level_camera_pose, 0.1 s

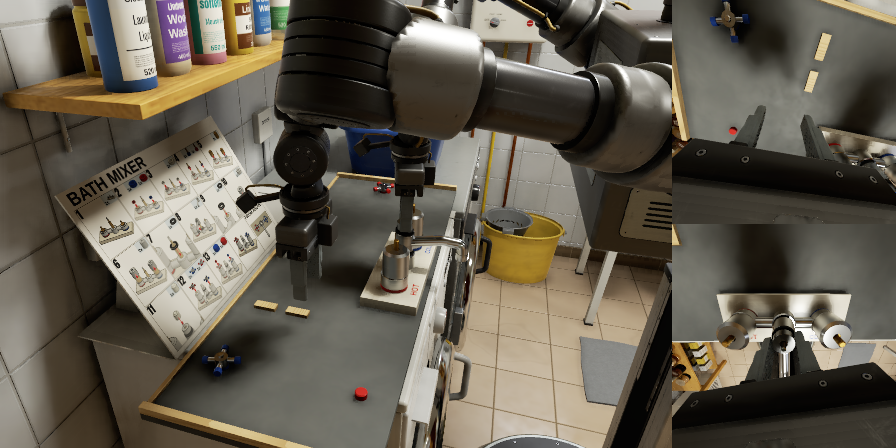R 124 428 821, 0 100 0, 9 0 100, 30. L -47 439 642, 0 100 0, 31 0 95, 50. Base. Camera 1407, 0 47 88, 100 1 0
R531607455500600500509500600030 L488610410500600500531500595050 B500500500

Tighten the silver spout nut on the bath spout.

R531607455500600500510500600019
